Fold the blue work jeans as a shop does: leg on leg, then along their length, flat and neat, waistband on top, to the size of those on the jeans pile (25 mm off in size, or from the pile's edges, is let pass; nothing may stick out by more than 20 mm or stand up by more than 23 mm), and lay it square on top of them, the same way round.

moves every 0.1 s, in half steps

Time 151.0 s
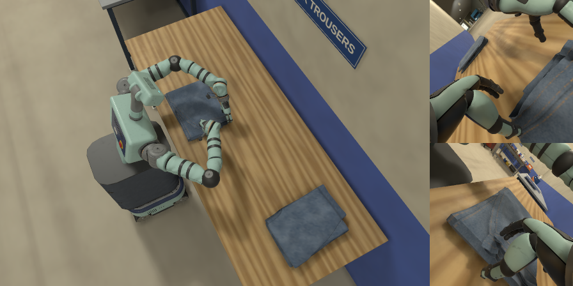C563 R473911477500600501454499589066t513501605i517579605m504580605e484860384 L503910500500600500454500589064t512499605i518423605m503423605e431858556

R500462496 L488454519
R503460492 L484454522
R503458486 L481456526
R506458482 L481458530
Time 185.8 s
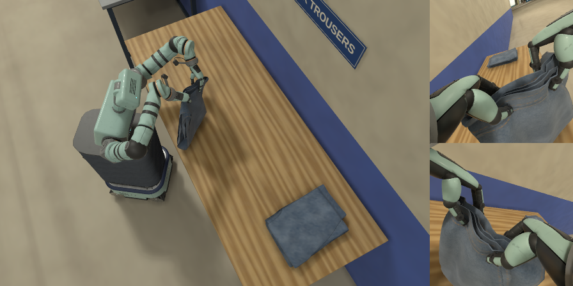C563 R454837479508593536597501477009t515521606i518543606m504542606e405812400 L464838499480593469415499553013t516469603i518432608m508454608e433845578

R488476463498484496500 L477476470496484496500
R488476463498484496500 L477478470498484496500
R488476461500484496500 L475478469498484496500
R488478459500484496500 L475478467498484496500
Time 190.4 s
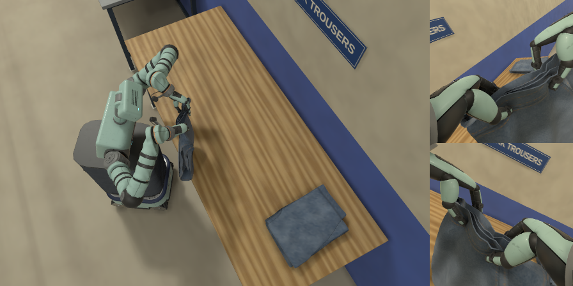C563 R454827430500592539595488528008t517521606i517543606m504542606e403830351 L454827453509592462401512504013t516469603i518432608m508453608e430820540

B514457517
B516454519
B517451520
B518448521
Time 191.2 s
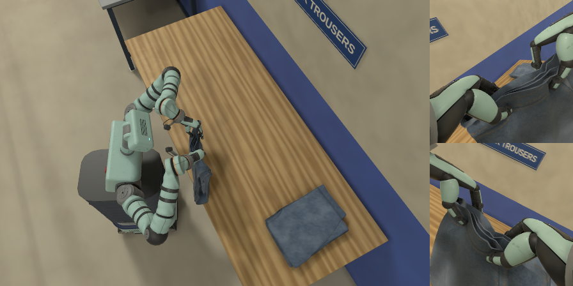C563 R474827397495592538591488541008t517521606i517543606m504541606e432830314 L470827420514592464401512491013t516469603i518432608m508453608e435820504

B522436526
B523434526
L496496502 B524433527
B524432528
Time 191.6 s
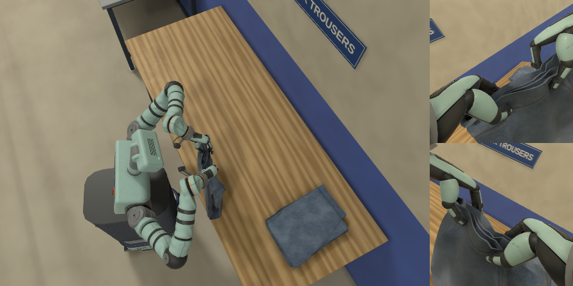C563 R488827379491592538587488548008t517521606i517543606m504541606e453830292 L482827401517592465402512483013t516469603i518432608m508453608e440820482

B524432528
B524431528
B524431528
B524432528
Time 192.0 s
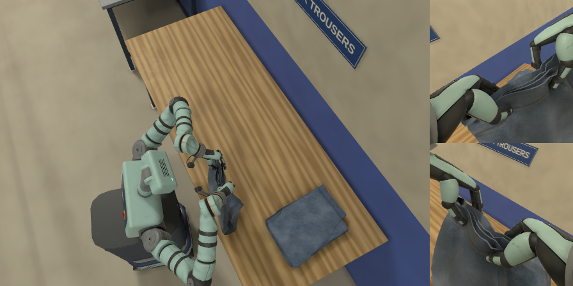C563 R504827360488592537582488556008t517521606i517543606m504541606e477830272 L497827382520592467404512474013t516469603i518432608m508453608e447820460

B524433527
B524434527
B523435526
B522437525
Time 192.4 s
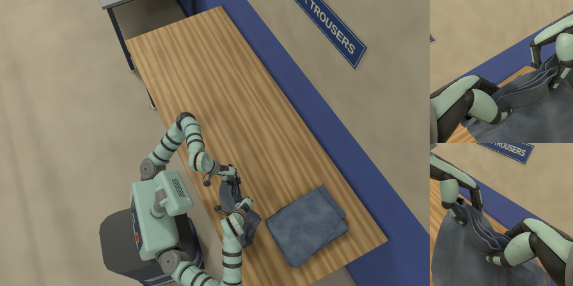C563 R521827344485592536578488562008t518521606i517543606m504541606e502830254 L512827365523592469407512466013t515469603i518432608m508453608e456820438

B521439525
B520441524
B520444523
B519447521
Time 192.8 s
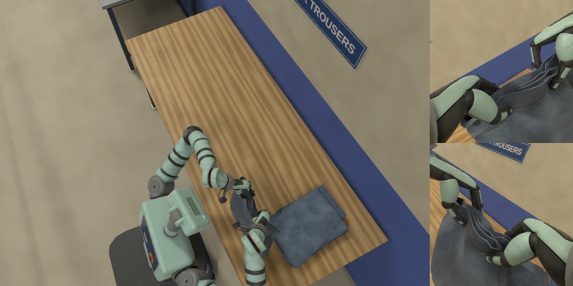C563 R537827331483592535573488568008t518521606i517543606m504541606e525830240 L527827352525592471409512460013t515469603i518432608m508453609e466820420

B517450520
B516453519
B515457518
B513461516
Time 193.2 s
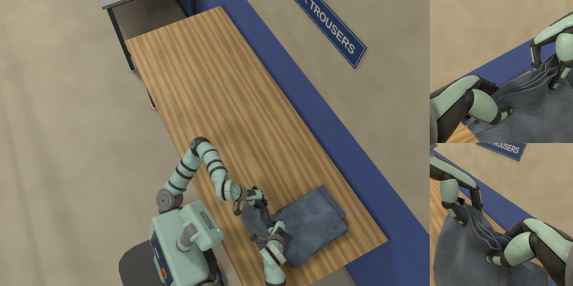C563 R551827322480592534569488572008t518521606i517543606m504541606e545830230 L539827342527592472412512454013t515469603i518432608m508453609e474820406

B512464514
B511468513
B509473511
B507478509
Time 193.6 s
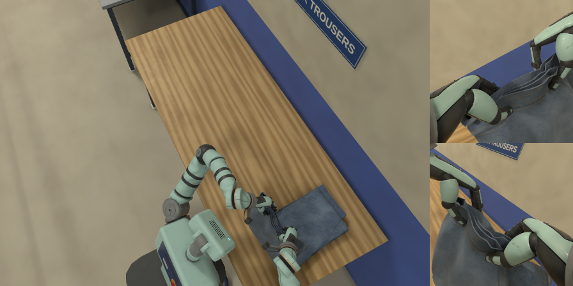C563 R560827317479592533566488574008t518521606i517543606m504541606e558830223 L547827336528592473414512451013t515469603i518432608m508453609e480820397

B506482507
B505487505
B503492504
hold
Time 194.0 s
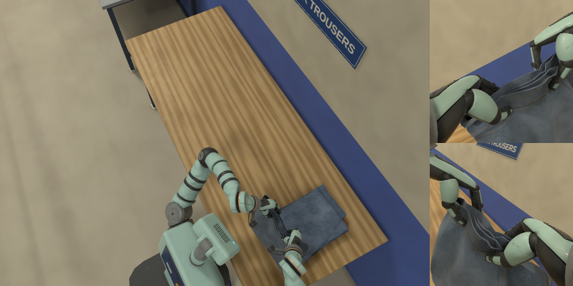C563 R563827315479592533565488575008t518521606i517543606m504541606e564830221 L550827334528592473414512450013t515469603i518432608m508453609e483820394

R494492501
hold
hold
hold
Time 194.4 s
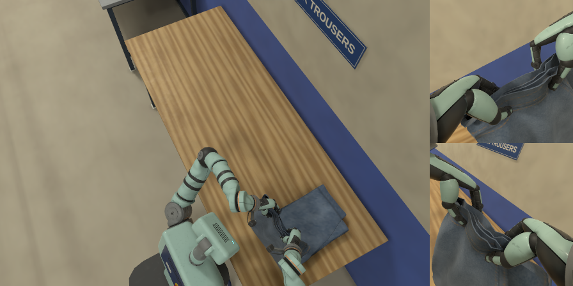C563 R562827315479592532565488575008t518521606i517543606m504541606e564830221 L550827334528592473414512450013t515469603i518432608m508453609e483820393

hold
hold
hold
hold
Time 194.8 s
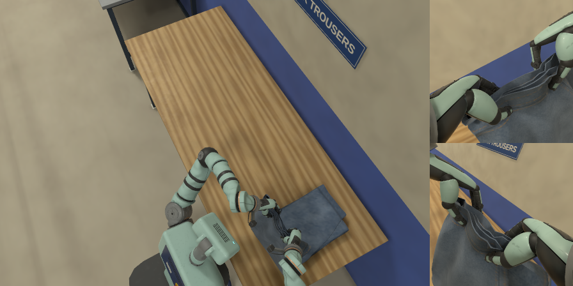C563 R563827315479592533565488575008t518521606i517543606m504541606e564830221 L550827334528592473414512450013t515469603i518432608m508453609e483820393

hold
hold
hold
hold
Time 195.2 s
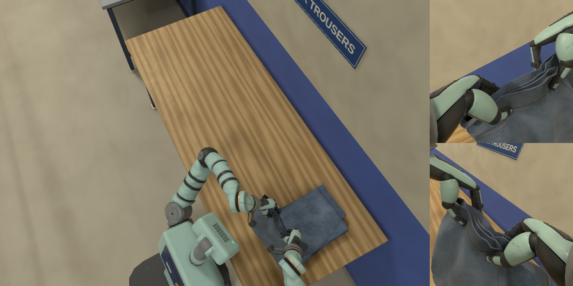C563 R563827315479592533565488575008t518521606i517543606m504541606e564830221 L550827334528592473414512450013t515469603i518432608m508453609e483820393

hold
hold
hold
hold
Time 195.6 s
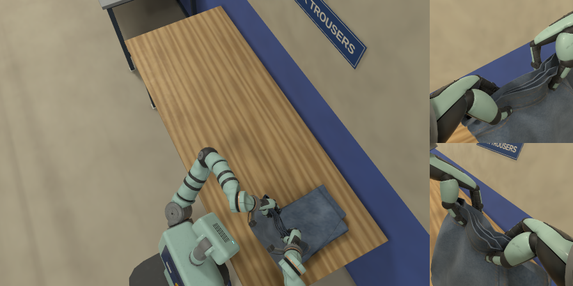C563 R563827315479592533565488575008t518521606i517543606m504541606e564830221 L550827334528592473414512450013t515469603i518432608m508453609e483820393

hold
hold
hold
hold
hold
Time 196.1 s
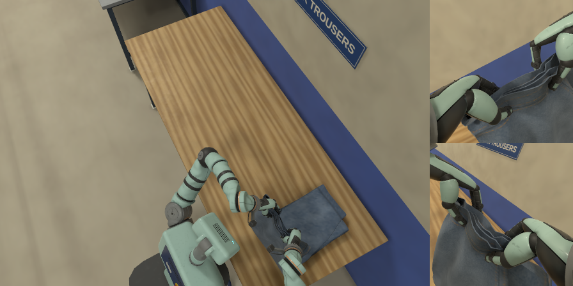C563 R563827315479592533565488575008t518521606i517543606m504541606e564830221 L550827334528592473414512450013t515469603i518432608m508453609e483820393

hold
hold
hold
hold
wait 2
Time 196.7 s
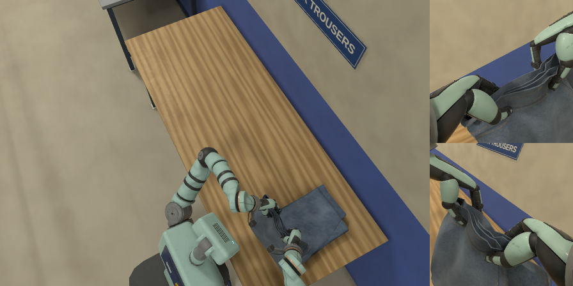C563 R563827315479592533565488575008t518521606i517543606m504541606e564830221 L550827334528592473414512450013t515469603i518432608m508453609e483820393

hold
hold
R500492500 L502494502
R506490501 L508492503500502500500
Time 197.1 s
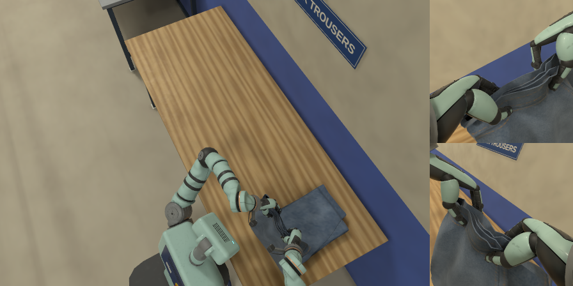C563 R563827315479592533565488575008t518521606i517543606m504541606e564830221 L551827334528592473414512450013t515469603i518432608m508453609e483820393

R510490501500502500500 L510492503
R510490501 L512492505
R510490503500502500500 L514492505500502500500
R512492503498502500500 L514492505
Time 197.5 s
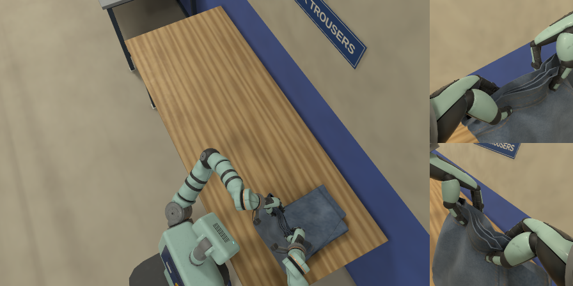C563 R566826316479592533566489574008t518521606i517543606m504541606e564830222 L554826335527592473413511452013t515469603i518432608m508453609e486821393

R512492503498502500500 L514494505500502500500
R512492503500502500500 L514494505
R512492501500502500500 L514494505498502500500
R512492503500502502500 L514496505
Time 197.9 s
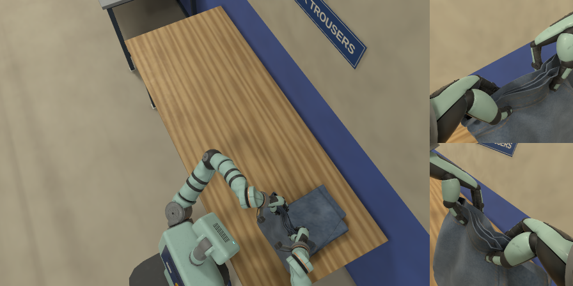C563 R570826317479592532568490573008t518521606i517543606m504541606e565829224 L558826336526592472412510453013t515469603i518432608m508453609e488823392

R512494505500502502500 L513496507500502502500
R512496505498502500500 L511498507
R510500503498502500500 L510504505
R510506503 L510508505498500502500
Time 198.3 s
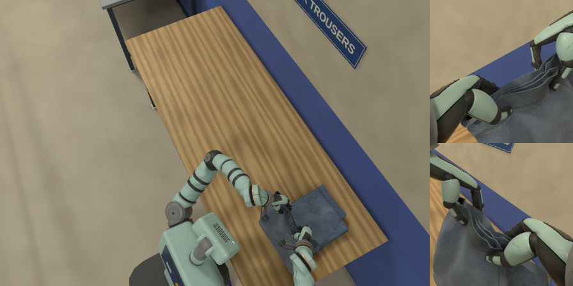C563 R573827318479592532569491572008t518521606i517543606m504541606e565830225 L562827338524593471412509454013t515469603i518432608m508453609e490824392

R512510505498500502500 L509512507
R513514507498500504500 L511516509498500502500
R515518510496500504500 L515520512498500504500
R519522512496500504500 L519522512497500506500
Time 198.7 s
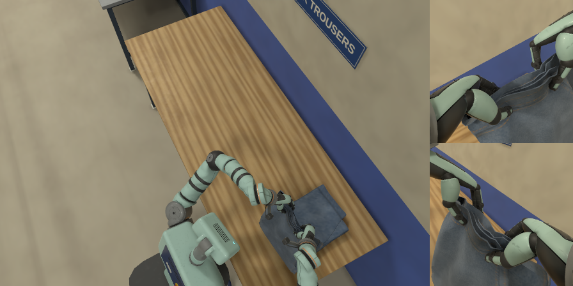C563 R577832320477593529569495572008t518521606i517543606m504541606e567831227 L566832340522593470411506454013t515469603i518432608m508453609e492827393

R521524512495500506500 L521526514497500508500
R521524512495500506500 L521528514497500506500
R521524512494500503500 L521528514495500506500
R521524512494500503500 L521524514495500506500
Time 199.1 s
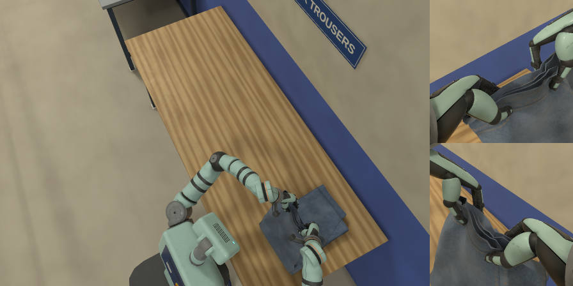C563 R583838323473593525569500572008t518521606i517542606m504541606e569834230 L571839343517593467411500454013t515469603i518432608m508453609e495832394

R521524512496500504500 L521524514498498504500
R519522512498500504500 L519524512498498504500
R519520512496500504500 L517522512497500506500
R519518510496500504500 L519518512498500504500
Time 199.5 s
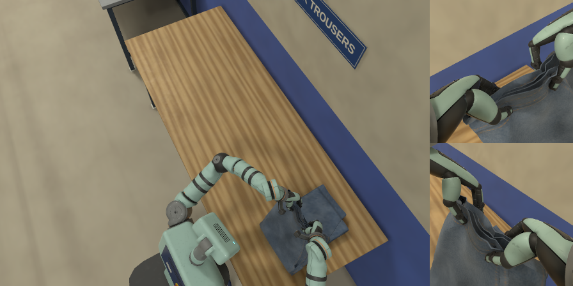C563 R588845326470593523569505572008t518521606i517542606m504541606e571836233 L576845345513593465411495454013t515469603i518432608m508453609e498836394

R517516510 L517518512498500504500
R515514510498500502500 L515516512
R513512509496500502500 L513514509500500502500
R511512509498500502500 L509512509498498502500
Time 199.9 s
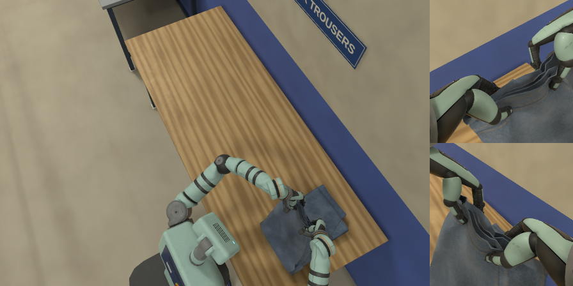C563 R592849328468593521569507572008t518521606i517542606m504541606e573838236 L580849348511593464411493454013t515469603i518432608m508453609e500839393

L503506506498498502500
hold
R496494498
L496494500
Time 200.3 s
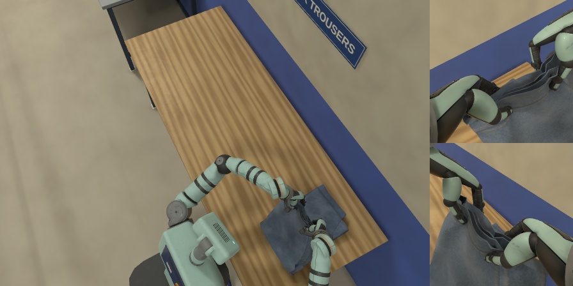C563 R592850328468592521569507572008t518521606i517542606m504541606e573839237 L581850348510593464412492454013t515469603i518432608m508453609e500840394

hold
hold
hold
hold
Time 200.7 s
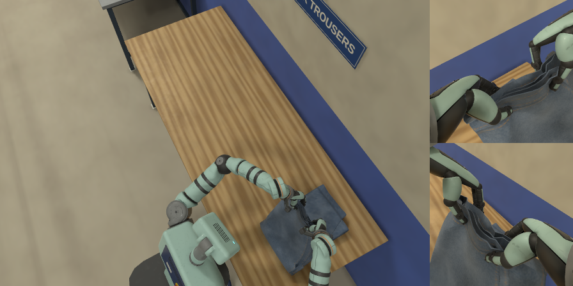C563 R593850329468592521569507572008t518521606i517542606m504541606e573839237 L581850348510593464412492454013t515469603i518432608m508453609e501840393

hold
hold
hold
hold
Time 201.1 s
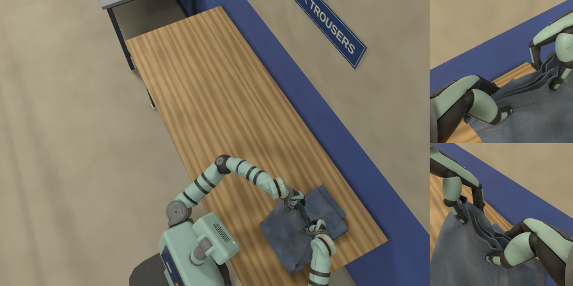C563 R592850328468592521569507572008t518521606i517542606m504541606e573839237 L581850348510593464412492454013t515469603i518432608m508453609e501840393

hold
hold
hold
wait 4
R496492500 L496494500
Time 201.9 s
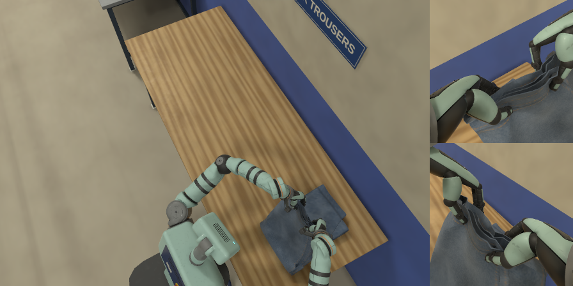C563 R592850328468592521569507572008t518521606i517542606m504541606e573839237 L581850348510593464412492454013t515469603i518432608m508453609e501840393

R496490500e501500510 L494492499e508512497
Re503508512 Le510516497
R496494498e507516515 Le512516497
Re506520517 L498492500e513518495
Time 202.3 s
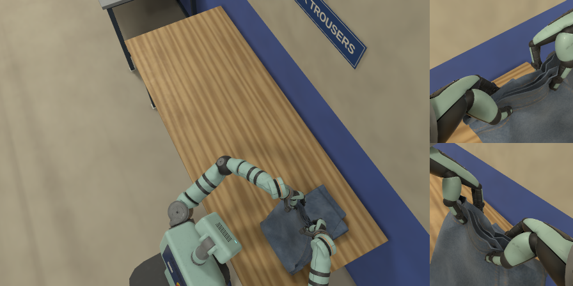C563 R592849328468592521569507572008t518521606i517542606m504541606e574841238 L581850348510593464412492454013t515469603i518432608m508453609e502842393

Re506522519 L496490500e515516495
R494492497e510528523 Le515524495
Re508526525 Le515522491
Re509532527 Le517528492
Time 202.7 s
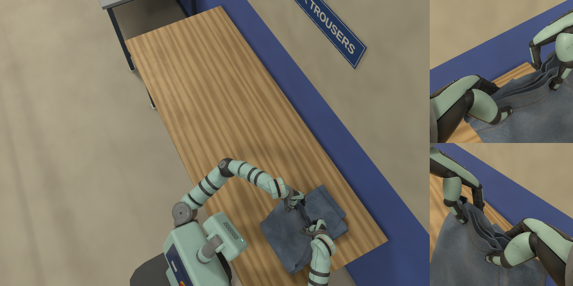C563 R592850328468592521569508572008t518521606i517542606m504541606e575846240 L581850348510593464412492454013t515469603i518432608m508453609e504846392

Re509532529 Le517526490
Re509530529 Le517526488
Re507528529 Le517528488
R496494500e505526529 L494496499e515526487
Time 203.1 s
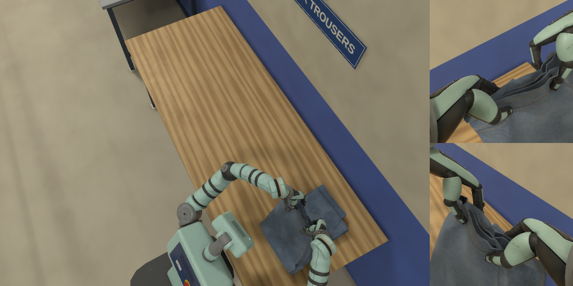C563 R592849328468592521569507572008t518521606i517542606m504541606e577853245 L581850348510593464412492454013t515469603i518432608m508453609e507851390

R496496500498498500500e505524529 Le513524487
R496496500e505522527 L496496500e513520489
Re504518520 L496496500e511518491
R496496500 L496498500e509516495
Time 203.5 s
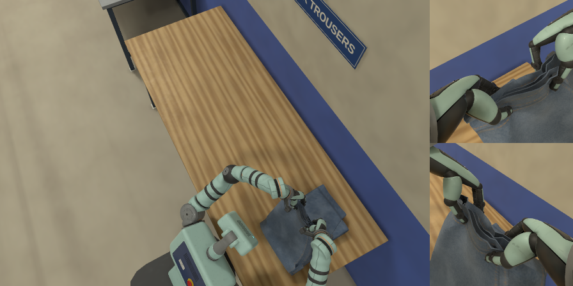C563 R592849328468593520569508572008t518521606i517542606m504541606e577857249 L581850348510593464412492454013t515469603i518432608m508453609e509855387

Le508512497
hold
hold
hold
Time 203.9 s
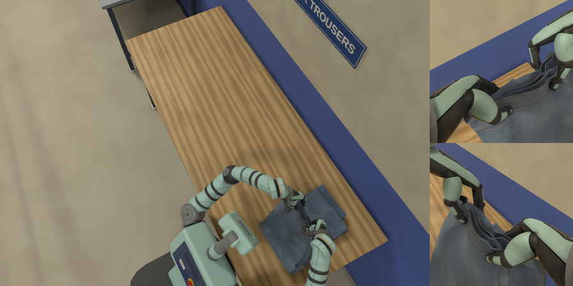C563 R592849328468593520569508572008t518521606i517542606m504541606e577858250 L581850348511593464412492454013t515469603i518432608m508453609e510856387

hold
hold
hold
hold
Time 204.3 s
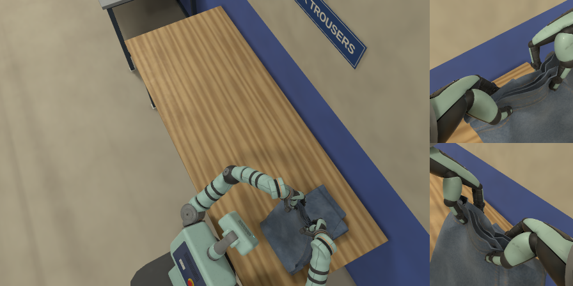C563 R592850329468593520569508572008t518521606i517542606m504541606e577858250 L581850348511593464412492454013t515469603i518432608m508453609e510856387

hold
hold
hold
hold
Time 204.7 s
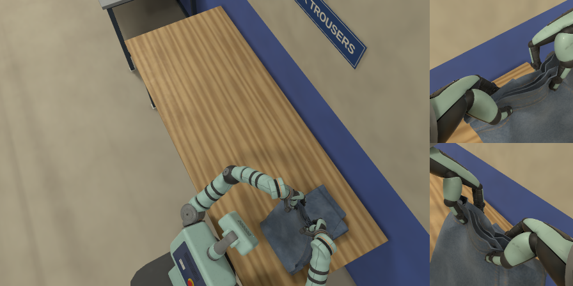C563 R592850329468593520569508572008t518521606i517542606m504541606e577858250 L581850348511593464412492454013t515469603i518432608m508453609e510856387

hold
hold
hold
hold
hold
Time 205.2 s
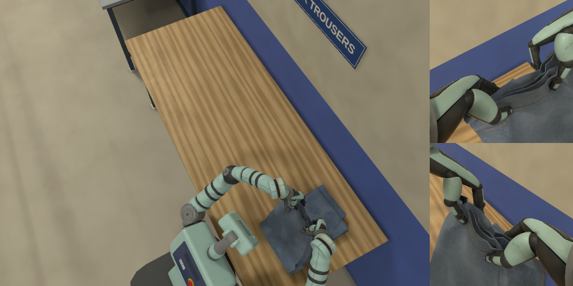C563 R592850329468593520569508572008t518521606i517542606m504541606e577858250 L581850348511593464412492454013t515469603i518432608m508453609e510856387

hold
hold
B502500500
B510499500
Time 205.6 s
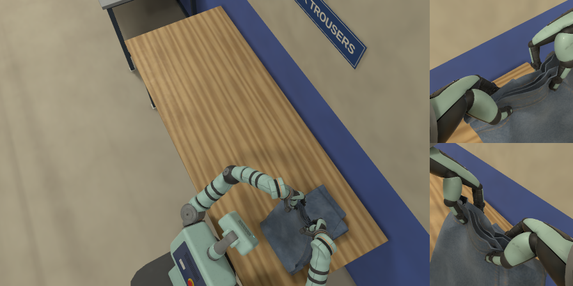C563 R593849329468593520569508572008t518521606i517542606m504541606e577858250 L581850348511593464412492454013t515469603i518432608m508453609e510856387

B520499501
B522499501
B514499500
R492490495500500500500
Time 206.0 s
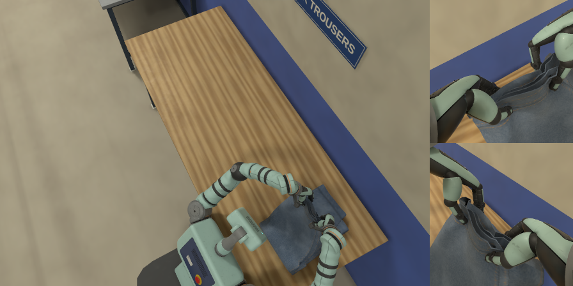C563 R602851333467592520569509572008t518521606i517542606m504541606e585858254 L590852353510592463412491454013t515469603i518432608m508453609e517856391

R479482488
hold
hold
hold
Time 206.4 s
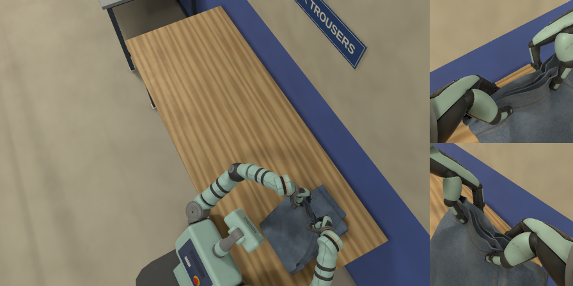C563 R599850332468593520569508572008t518521606i517542606m504541606e584858253 L588850352511593464412492454013t515469603i518432608m508453609e517856391

hold
hold
hold
hold
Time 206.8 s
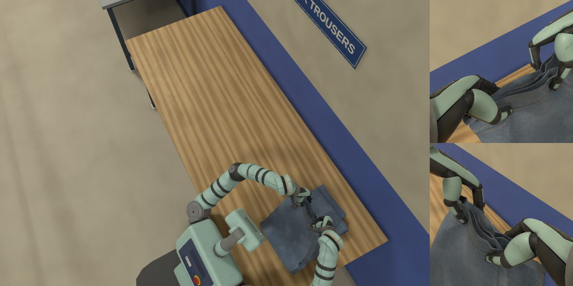C563 R599849332468593520569508572008t518521606i517542606m504541606e584858253 L588850351511593464412492454013t515469603i518432608m508453609e517856390

R498494500
hold
L496496500
hold
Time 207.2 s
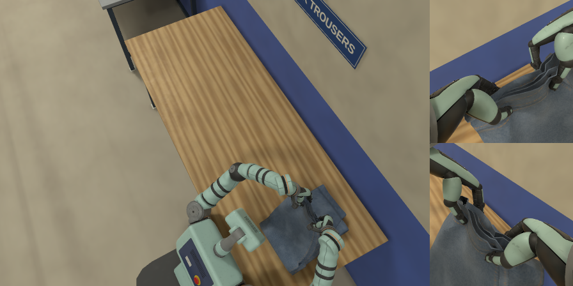C563 R600850332468592520569508572008t518521606i517542606m504541606e584858254 L588850352510593464412492454013t515469603i518432608m508453609e517856390

hold
hold
hold
hold
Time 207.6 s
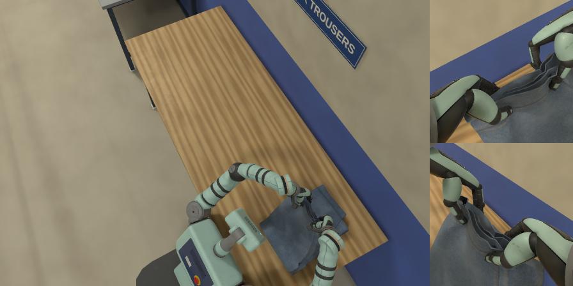C563 R600850332468593520569508572008t518521606i517542606m504541606e584858254 L588850352511593464412492454013t515469603i518432608m508453609e517856390

hold
hold
hold
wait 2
R504496504498500502500 L504498504500500502500
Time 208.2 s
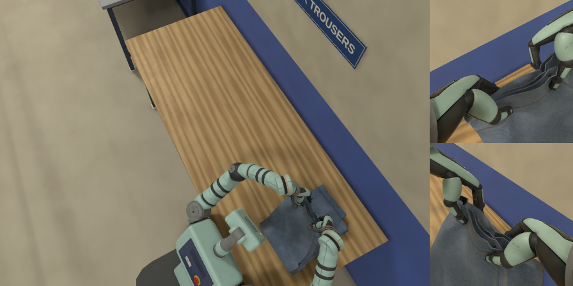C563 R600850332468593520569508572008t518521606i517542606m504541606e584858254 L588850351511593464412492454013t515469603i518432608m508453609e517856390

R511498507 L511500509498500504500
R517502510496500504500e507512531 L515502512498500504500
R519502512496500504500e510514539 L517504514498500504500
R521504514496500504500e508512541 L520504516495500506500
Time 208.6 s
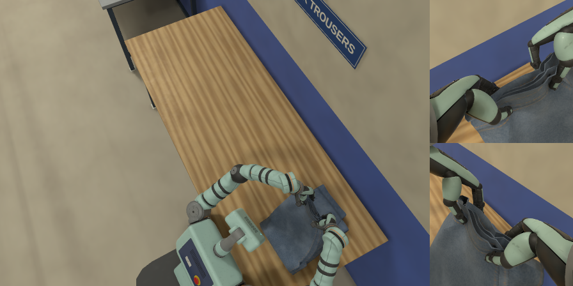C563 R604851334466592518568512572008t518521606i517542606m504541606e585859259 L592851354507592462412488454013t515469603i518432608m508453609e519857388

R521504514493500505500e502510544 L521502514495500506500
R523504514493500505500 L521504514497498506500
R523502514494500503500 L520504516497498506500
R521500514496500504500 L521502514497500506500
